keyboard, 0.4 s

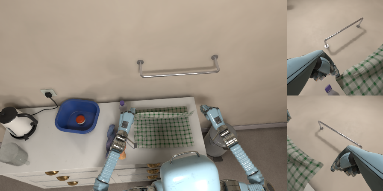R 344 1190 604, -24 78 57, -33 -62 71, 0, tips 19 83 125, 19 94 129, 6 69 79, -10 65 58, -22 62 51. L -87 1190 589, 16 78 60, -21 62 -75, 0, tips 17 -79 126, 18 -94 128, 7 -71 80, -9 -65 57, -22 -62 51. Camera 2232, -2 86 52, 100 2 0

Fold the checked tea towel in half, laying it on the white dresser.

R> d4 f46 s43 k4 q3 l2 L> d3 f47 s42 k4 e3 j2
